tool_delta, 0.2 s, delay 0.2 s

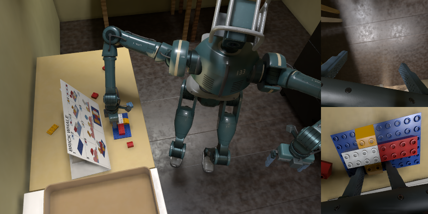R -203 1267 816, -2 100 0, 22 0 -97, 46. L 506 941 427, 0 100 0, 99 0 -16, 110. Base. Camera 1292, 3 81 59, 100 -4 0

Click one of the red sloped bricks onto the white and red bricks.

R505477470501500513500 L500500500 B500500500
